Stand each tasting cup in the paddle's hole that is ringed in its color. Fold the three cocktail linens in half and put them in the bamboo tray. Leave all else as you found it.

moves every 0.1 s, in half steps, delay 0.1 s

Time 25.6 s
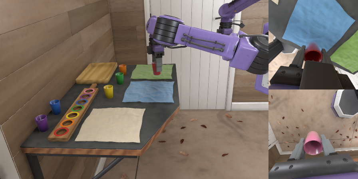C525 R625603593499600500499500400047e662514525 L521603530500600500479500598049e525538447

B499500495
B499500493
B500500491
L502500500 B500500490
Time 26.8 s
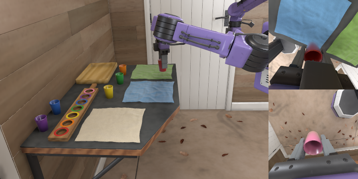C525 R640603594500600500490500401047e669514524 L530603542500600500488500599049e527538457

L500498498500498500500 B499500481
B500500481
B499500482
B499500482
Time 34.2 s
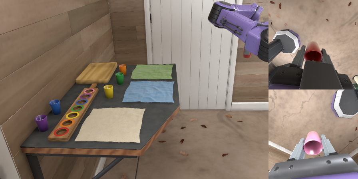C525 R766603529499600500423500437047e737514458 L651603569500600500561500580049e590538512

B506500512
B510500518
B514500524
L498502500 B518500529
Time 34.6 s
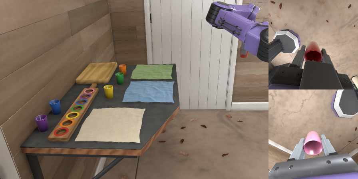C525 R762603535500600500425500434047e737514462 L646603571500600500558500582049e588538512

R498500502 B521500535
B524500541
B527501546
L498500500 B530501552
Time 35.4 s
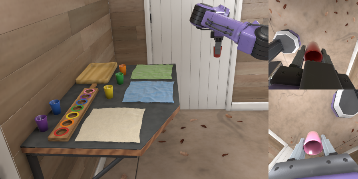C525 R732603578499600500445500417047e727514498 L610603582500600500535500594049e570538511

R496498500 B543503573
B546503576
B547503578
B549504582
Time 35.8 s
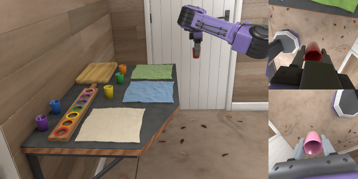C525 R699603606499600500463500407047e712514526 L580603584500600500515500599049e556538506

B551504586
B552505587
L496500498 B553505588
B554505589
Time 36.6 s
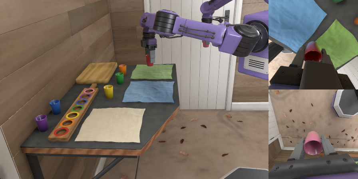C525 R605603640500600500513500401047e655514576 L510603563500600500465500594049e528538483

B554505589
B554505587
B553505586
B552505584
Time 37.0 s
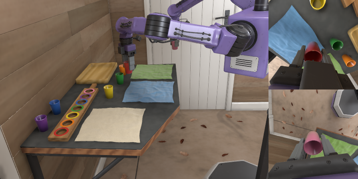C525 R552603638500600500538500407047e618514589 L481603540500600500442500581049e519538467

L502498498 B551505582
L502498498 B549505580
B547504577
B545504573
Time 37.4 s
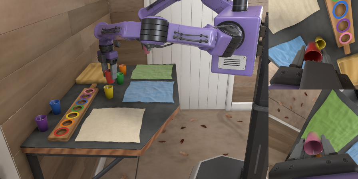C525 R506603624500600500559500419047e580514593 L460603511500600500424500565049e514538450

B543504569
B541504567
B539503561
L502498500 B536503556
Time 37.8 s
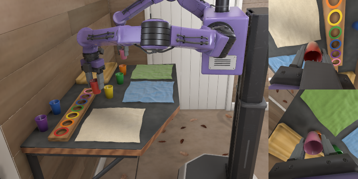C525 R469603604500600500575500433047e548514588 L448603484500600500412500548049e514538434

B533503551
B530502546
R504498502 L502498502 B527502538
B523502533
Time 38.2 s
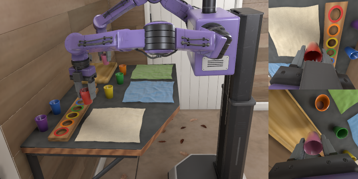C525 R445603583500600500584500446047e524514580 L443603462500600500406500533049e516538422

B520501530
B517501524
B514501520
R502498502 L500498502 B510501515
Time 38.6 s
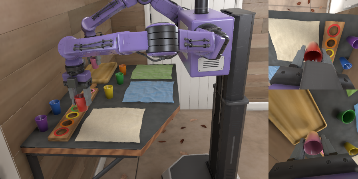C525 R432603571500600500589500454047e511514573 L441603449500600500403500525049e517538416

R502498504 B507501510
B503501506
hold
L502498502
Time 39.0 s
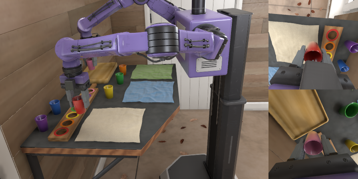C525 R429603568500600500590500455047e506514571 L440603446500600500403500523049e517538414

hold
hold
hold
hold
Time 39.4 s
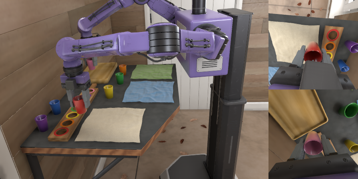C525 R429603567500600500590500456047e506514571 L440603446500600500403500522049e517538414

hold
hold
R500502482 L488502497 B500500500
R500506462e497506492 L471508495
R499512434498498500500e495510494 L449512493
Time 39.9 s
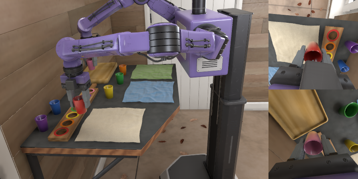C525 R429603566500600500590500456047e506514570 L440603446500600500402500522049e517538414

R500516416e492514497 L437516490
R499518406496498502500e491518489 L429520491
R500520403496498502500e489522487 L429524491
R501524405496498502500e485530487 L433532491
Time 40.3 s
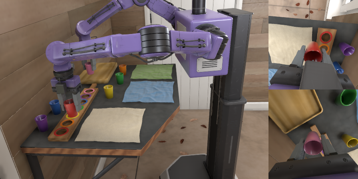C525 R429606553500600499590500457047e505516569 L430606444501600500402500522049e510540421

R499534410496498500500e481538488 L441542492
R499548430e477544492 L455552494
R497558450e477546494 L470554499
R499556472 L484548502
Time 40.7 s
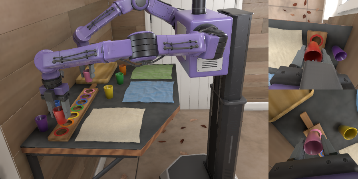C525 R429611538499600497591500458047e501523567 L420612443501600500403501522049e502547432

R498544484 L490536501
R501526492 L496520500
L500510500
hold
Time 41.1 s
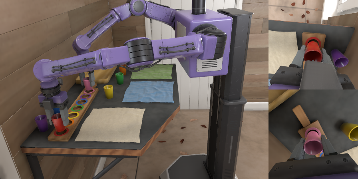C525 R428619534499600497591499458047e499529566 L417619443500600500403500522049e500552436

hold
L500498500
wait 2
R498502500 L500502500
R498504500 L498504500
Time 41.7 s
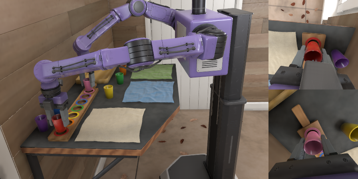C525 R428620534499600496591500458047e499529565 L417620443500600500402500522049e500552436

R498508500 L498508500
R498512500 L498510500
R500514500 L500514500
R500516500 L500516500
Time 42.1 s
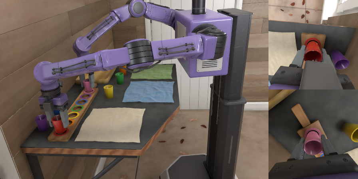C525 R428622534499600496591499458047e498530565 L417622443500600500403500522049e500553437

R500514500 L500516500
R500514500 L500514500
R500512500 L500512500
R502510500 L502508502
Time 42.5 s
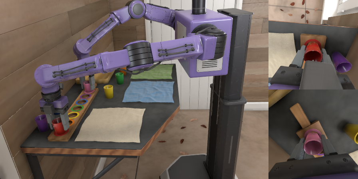C525 R428624534499600496591499458047e498532565 L417624443500600500403500522049e499555437

L502504502
hold
hold
R500504500500500500522 L500502498500500500521
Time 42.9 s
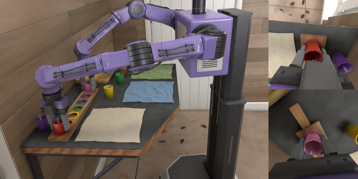C525 R428625534498600496591500458047e498532565 L417625443500600500402500522049e499555437

hold
hold
hold
L500498502
hold
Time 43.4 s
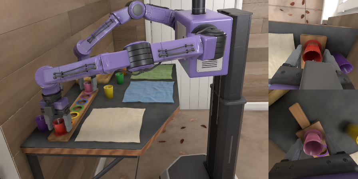C525 R428626533499600496591500458069e497532565 L417625443500600500402500522070e499555437

hold
hold
hold
R502482500 L500478500
R502464500 L500454500
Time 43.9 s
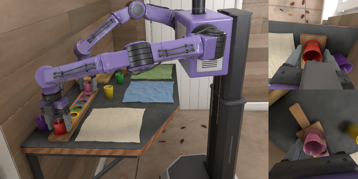C525 R428625533498600496591500458069e498532565 L417625443500600500402500522070e499555437

R500440502 L500422502
R502428502 L501408506498502500500
R505420506500498500500 L499426508496512502500
R509422513500496500500 L497456508492524505500
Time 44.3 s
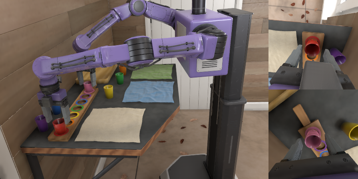C525 R428617534498600496591500458069e499527566 L417615443500600500403500522070e500550436

R522442534502492500500 L497484506493534509500
R535466551502486500500 L495492507491536509500
R547484566502484500500 L497494506491536511500
R549490569502482500500 L495492509491536511500
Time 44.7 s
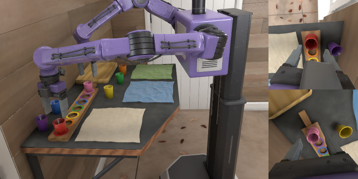C525 R431606538498600497592501462069e503518569 L416609444495600496408497539070e501545434

R550492573502482498500 L495494511491536511500
R549494571502482498500 L495494511491536511500
R549494569502484498500 L495496511491536511500
R549494569502484500500 L495496511491536509500
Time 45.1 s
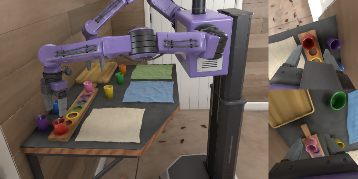C525 R440605551499600497596501472069e509508578 L415608446487599492419494558070e503543431

R549492569502482500500 L495494511491536509500
R549492571502482500500 L493494511491536511500
R549494571502482498500 L493494511491536511500
R549494571502484498500 L493496511491536511500
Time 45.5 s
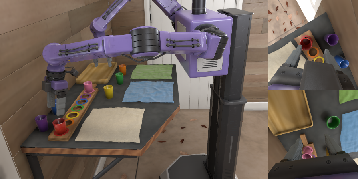C525 R448604563499600498598501482069e515502586 L414607448480597490434493575070e505542429

R549494569502482498500 L495496513491536511500
R549492571502482500500 L495496513491536511500
R549492569502482500500 L495494513491536511500
R549492571502484500500 L495494513491536509500
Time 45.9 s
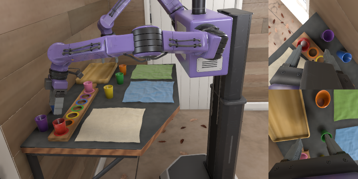C525 R457603575499600499600501493069e522497595 L413606450471595491452494588070e507541426

R549494569502484498500 L495494513491536509500
R547494570502484498500e544486542 L495496513493536509500
R545494566502484498500e542488538 L495496513493534509500
R540494560502486500500e542490534 L495496511493530509500
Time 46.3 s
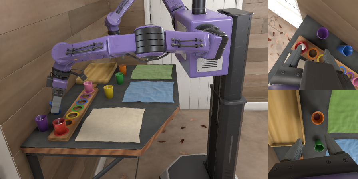C525 R466601587500600499600500503069e530494604 L412605452464593493473497596070e508541424

R533496547502488500500e533494529 L497496508495524509500
R526496536502490500500e526496521 L497496506497518506500
R514498521e515498511 L498498504
L498500500498506502500
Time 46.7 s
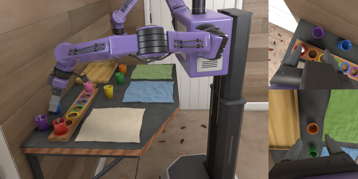C525 R472600596499600500599501511069e536493609 L412605454458591496489500599070e510541422

R500500502
L500500500
hold
L502498500
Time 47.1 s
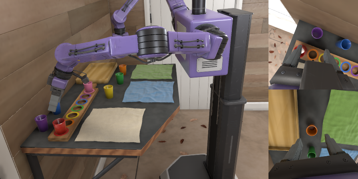C525 R472600598500600500599500512069e537493610 L411605454457590496492500600070e510541422

L502500496500498500500 B500500499
R502500502 L501500494 B500500497
R504500504500502500500 L503500492 B500500494
R505500508 L505500491 B500500492
R507500511500504500500 L507500487500498500500 B500500490
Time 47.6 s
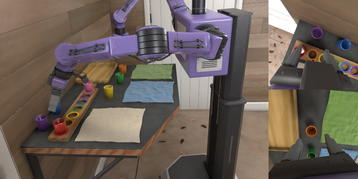C525 R473600599500600501599500511069e538493610 L411605454457590496491500600070e510541422

R507500511 L508500483500496500500 B500500488
R507500509 L512498475 B500500485
R507500507500502500500 L513498469500494498500 B500500484
R507500507 L516500460500494498500 B500500482
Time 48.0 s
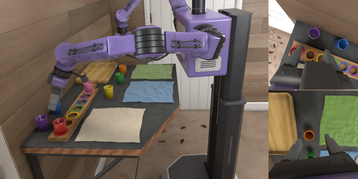C525 R477600604500600500600500506069e542492612 L410605457457590497493500600070e508541422

R507498507500502500500 L520500456500492500500 B500500481
R505498508500502500500 L521500450500492500500 B500500479
R505500508 L523500447500490500500 B500500478
R505500506500502500500 L524500443500490500500 B500500477
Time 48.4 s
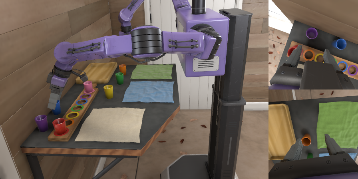C525 R482600611500600500600500500069e548492615 L409605459458591497494500600070e506540421

R505500506 L526500439500490500500 B500500477
R504500504 L527500433500488500500 B500500476
R504500502 L527498431500488500500 B500500475
R504500502500502500500 L529500431500488500500 B500500474
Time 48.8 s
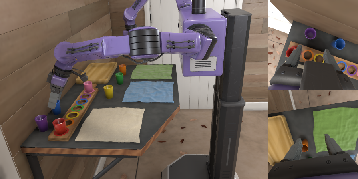C525 R489600618500600500600500492069e554492617 L409605460457590498495500600070e504541420

L529500429500488500500 B500500474
R502500502 L531500427500488498500 B500500475
L531500427500488498500 B500500475
R500500500 L531500425500488500500 B500500476
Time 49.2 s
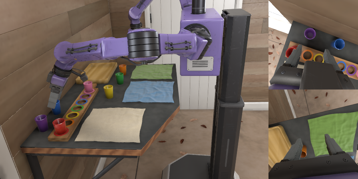C525 R497600625500600500599500484069e561492619 L409605460457590498495500600070e503541418

R498500498 L531500429500488500500 B500500476
R498500498500498500500 L531502429498488500500 B500500478
R496500498 L527500431498488500500 B500500479
R496500498 L527500433500488500500 B500500480
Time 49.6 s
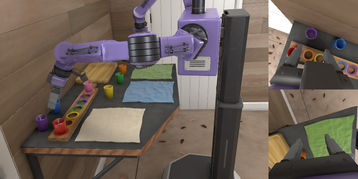C525 R502600630500600500598500478069e568492620 L409605459457590498495500600070e504544416

R496500496 L526500437500488498500 B500500481
R495498494 L524500441500490498500 B500500483
R493498495500498500500 L523500445500490500500 B500500485
R493500495 L523500449500492500500 B500500487
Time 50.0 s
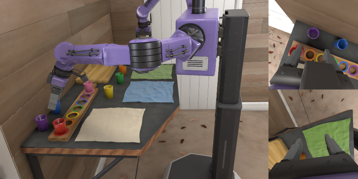C525 R508600634500600500596500473069e572492621 L410605457458591497493500600070e504547414

R491500495500498500500 L519500454500492500500 B500500489
R491500495500498500500 L518500460500494500500 B500500491
R491500495 L515500466500494500500 B500500493
R491500495500498500500 L513500471500494500500 B500500495
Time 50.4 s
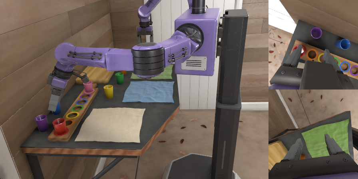C525 R511600636500600500596500471069e574492621 L411605454458590497492500600070e506551413

R491500493500496500500 L510500477
R491500493 L508500481
R491500495 L507500485498498500500
R494500497 L505500489
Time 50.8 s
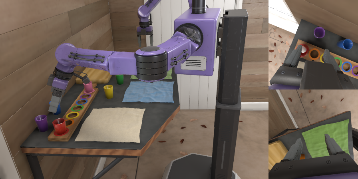C525 R510600635500600500596500472069e574493621 L413605451458590496490500600070e508554411

L502500496500498500500
hold
hold
hold
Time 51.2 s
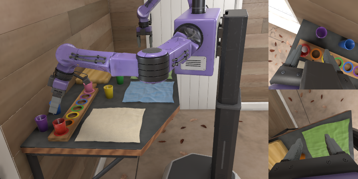C525 R509600635500600500596500472069e573493621 L413605450458590495489500599070e509555411

L484504506500502500500
L467508509500504500500
L445516518500506500500
L432524521500508500500
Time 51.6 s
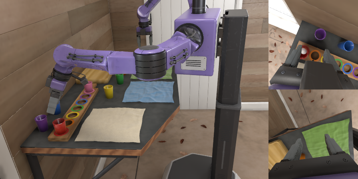C525 R509600635500600500596500472069e573493621 L411605451458590496490500599070e507553412

L430536521
L435546517500506500500
L453546511
L468538505
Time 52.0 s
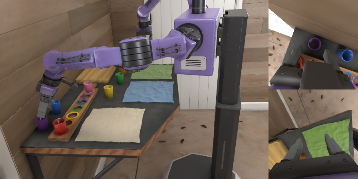C525 R509600635500600500596500472069e573493621 L398612454458591497494500600070e497547420

L486522501
hold
hold
L500500500
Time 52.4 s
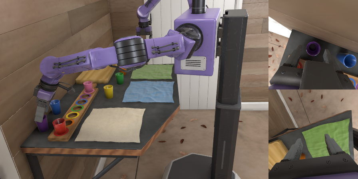C525 R509600635500600500596500472069e573493621 L395616455458591498495500600070e493547423

hold
L498502500
L494510499
L490522499
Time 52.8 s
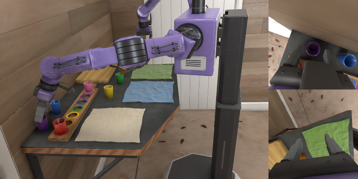C525 R509600635500600500596500472069e573493621 L395616455458591498495500600070e493547423

L482538500
L476548500
L478546500
L484534500
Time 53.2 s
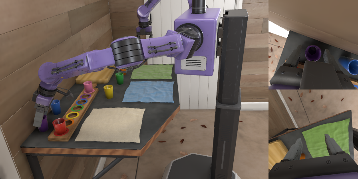C525 R509600635500600500596500472069e573493621 L392623454458591498495500600070e491548426

L492518499
hold
hold
hold
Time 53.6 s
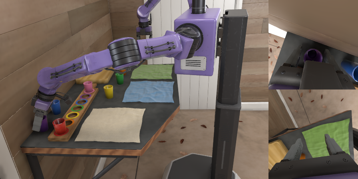C525 R509600635500600500596500472069e573493621 L390626454458591498495500600070e488550429

hold
L500500500500500500497
hold
L500500500500500500497
hold
